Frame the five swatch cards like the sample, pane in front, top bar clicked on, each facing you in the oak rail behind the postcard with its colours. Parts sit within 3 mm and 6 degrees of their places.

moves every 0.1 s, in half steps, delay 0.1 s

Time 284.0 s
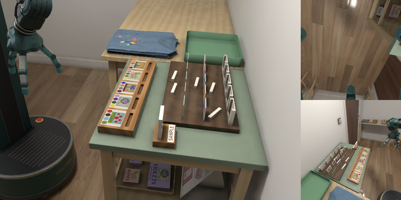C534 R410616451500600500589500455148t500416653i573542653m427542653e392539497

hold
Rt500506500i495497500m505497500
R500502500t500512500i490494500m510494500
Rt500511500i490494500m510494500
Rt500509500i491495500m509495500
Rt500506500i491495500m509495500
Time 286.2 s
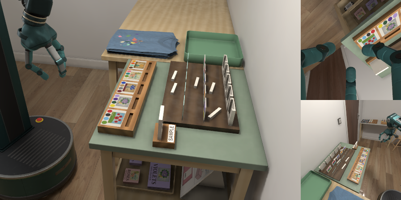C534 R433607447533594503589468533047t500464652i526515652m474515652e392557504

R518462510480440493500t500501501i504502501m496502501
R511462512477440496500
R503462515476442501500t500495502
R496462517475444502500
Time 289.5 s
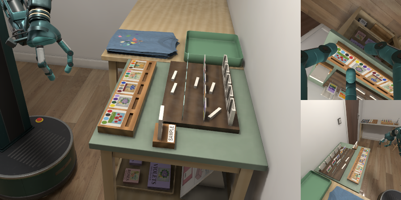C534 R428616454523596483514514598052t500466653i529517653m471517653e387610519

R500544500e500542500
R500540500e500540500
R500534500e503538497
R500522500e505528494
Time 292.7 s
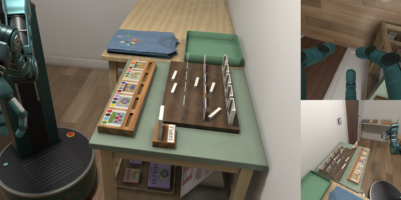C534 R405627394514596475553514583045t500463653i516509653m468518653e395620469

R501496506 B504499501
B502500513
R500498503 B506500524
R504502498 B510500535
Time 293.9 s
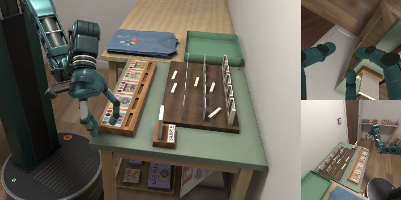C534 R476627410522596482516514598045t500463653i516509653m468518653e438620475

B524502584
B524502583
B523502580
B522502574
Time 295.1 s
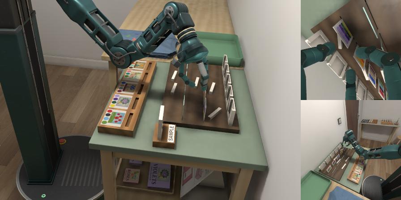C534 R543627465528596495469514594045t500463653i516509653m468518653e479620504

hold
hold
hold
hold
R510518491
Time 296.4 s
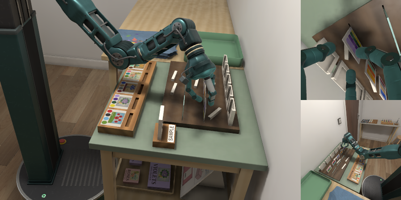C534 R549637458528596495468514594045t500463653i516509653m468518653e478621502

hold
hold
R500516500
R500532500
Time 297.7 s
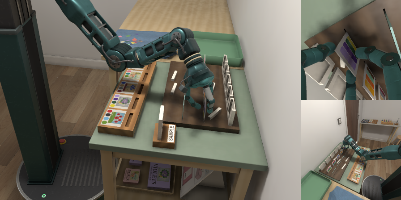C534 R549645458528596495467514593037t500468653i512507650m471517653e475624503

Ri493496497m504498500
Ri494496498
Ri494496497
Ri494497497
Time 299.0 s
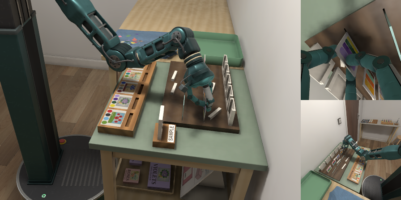C534 R549643458528596495467514593021t500472652i500500645m476514652e477622502

R528436495506502499500
R550438490508500499500
R568446487513500497500
R567456488513500497500
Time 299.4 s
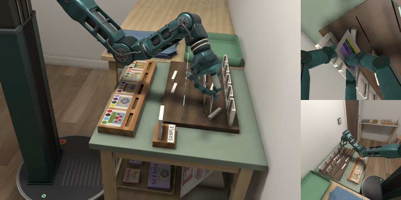C534 R557630456529596499468510594021t500473652i500500645m476514652e486608497

R553466489510500498500
R531478494
R514490499501500498500
R504498501
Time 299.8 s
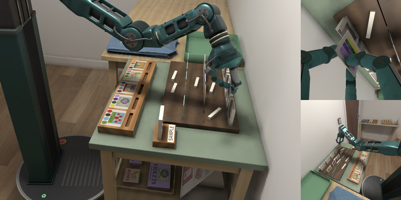C534 R567624455529595505468504595021t500473652i500500645m476514652e491598495

hold
hold
hold
R512504495502498501500
R523510491504498501500
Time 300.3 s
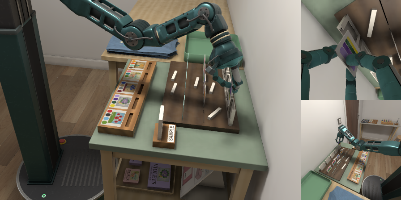C534 R567624455530595506468505595021t500473652i500500645m476514652e491596495

R525512489
R519512493
R509506492
R502502491
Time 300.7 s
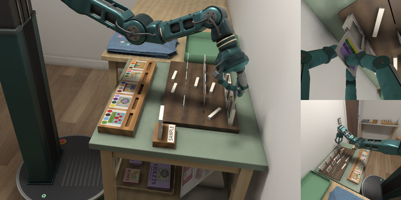C534 R572626453529595508467502594021t500473652i500500645m476514652e493591493

R498500493497500500500
R498500499494500501500
R499504504490500502500
R501506508487500503500
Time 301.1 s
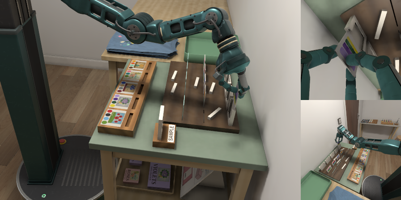C534 R572626452529596505467505594021t500473652i500500645m476514652e493592494

R501510508487500503500
R501510508492500501500
R500506503494500501500
hold
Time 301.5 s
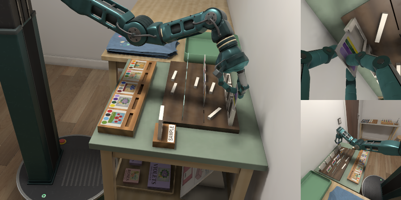C534 R572628453528596498467512594021t500473652i500500645m476514652e493595497

R500500500
hold
R499504502
R499520502499498502500
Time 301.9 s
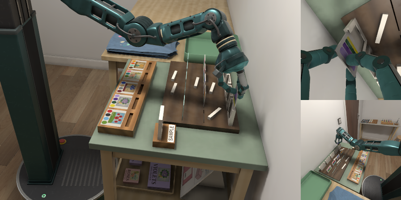C534 R572628453528596497467512594021t500473652i500500645m476514652e493596497

R500540503496498502500
R500552503
R500552503
R502530501
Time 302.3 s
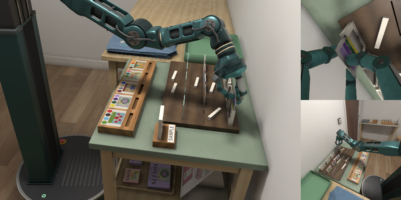C534 R572637454527596496466514593021t500473652i500500645m476514652e491600498

R500512500
hold
hold
Rt500491500i508504505m494503500
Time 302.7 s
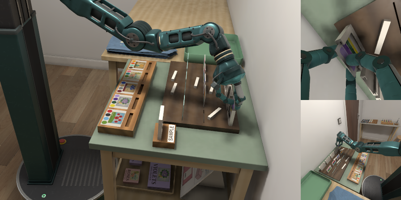C534 R572640454527596496466514593021t500473652i500500645m476514652e491600499

Rt500492499i507504503m495503499
Rt500493499
Rt500495500i506504502m495503500
Rt500498501i507504503
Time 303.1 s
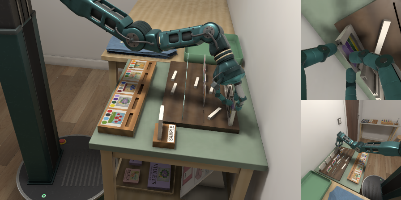C534 R572640453527596496466514593034t500465651i506503648m471517652e491600499

Ri508505503
Ri506504503
hold
hold
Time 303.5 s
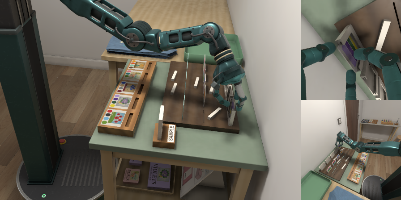C534 R572640454527596496466514593044t500463652i514508652m468518652e491600499

R499476502
R492456501
R461464506
R423490514500502500500
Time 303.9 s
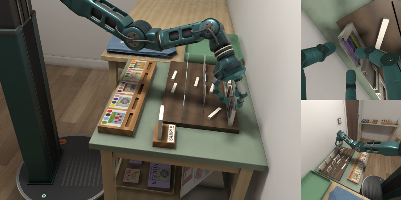C534 R570634454527596495466514593045t500463652i515509653m468519652e490602499

R402508517
R394512518
R394514518
R395514519502500501500
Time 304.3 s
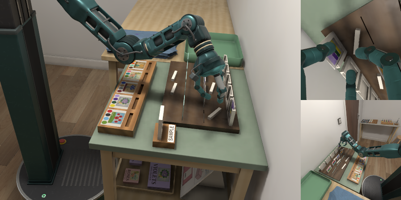C534 R550635457528596495467515593045t500463652i515509653m468519652e478621501

R406514516
R423512514502502501500
R451508509
R476504504
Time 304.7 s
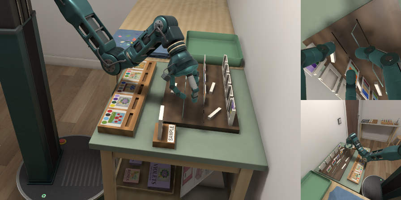C534 R532637461528596495468514594045t500463652i515509653m468519652e468630504

hold
R500500500500500500500
hold
hold
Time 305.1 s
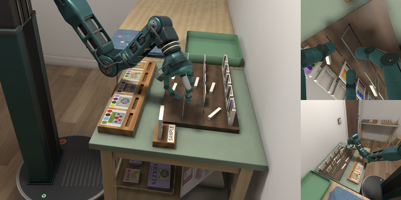C534 R531637461528596495468514594045t500463652i515509653m468519652e467630504

R500518500
R500534500
R500542500
R500534500
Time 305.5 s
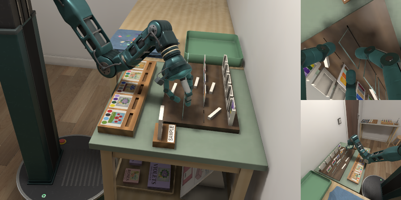C534 R531643461528596495468514594045t500463652i515509653m468519652e465632505

R500520500
hold
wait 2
Rt500508501i491495496m505497501
R500500500
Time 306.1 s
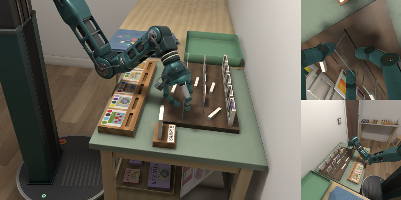C534 R531645461528596495468514594044t500463652i515509653m468518652e464633506

Rt500508500i491495495m506497500
Ri492495496m505497500
Ri493496496
Ri493496497
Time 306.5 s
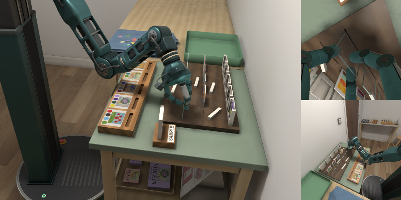C534 R531645461528596495468514594025t500472653i504502647m474515653e464633506

Ri494497497
Ri493496496
Rt500501499i492495494m501499499
Rt500502499m502499499
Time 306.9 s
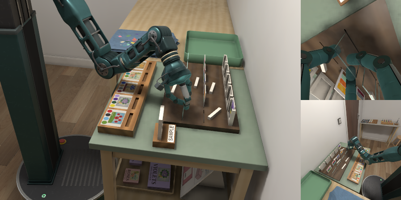C534 R531645461528596495468514594021t500472653i500500646m475514653e464633506

Rt500503499i492495494
Rt500504499m503498499
R500496500t500505499i492495494
R502474501
R506450499501500498500
R528438495503500500500
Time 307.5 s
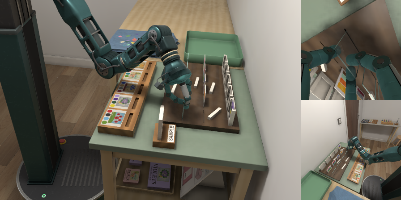C534 R531642461528596495468514594020t500473652i500500646m476514653e466631504

R553442489506500502500
R580452486507500501500
R594464484510500501500
R602468484510500501500
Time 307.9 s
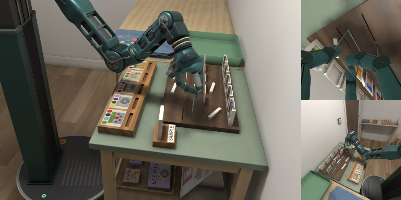C534 R544631459527596500468510594020t500473652i500500646m476514653e479617499

R601466482508500499500
R588470485507500498500
R573476488507500498500
R545486493
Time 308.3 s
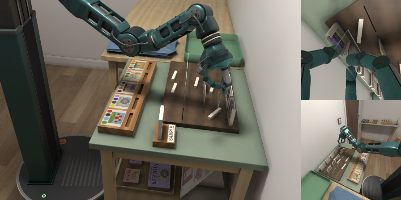C534 R563625455527596506467503594020t500473652i500500646m476514653e491598495

R521494497
hold
hold
hold
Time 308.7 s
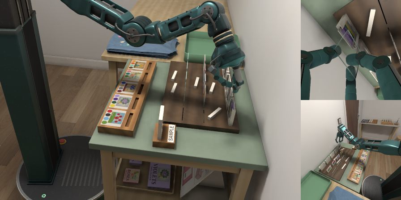C534 R568623455527596507467502594020t500473652i500500646m476514653e492594494

R508506496500500497500
R516512490501500496500
R519512490
R516510493
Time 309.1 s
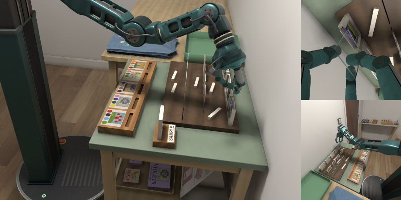C534 R570625454529595508467502594020t500473652i500500646m476514653e492593494

R509506495
hold
R498500499
hold
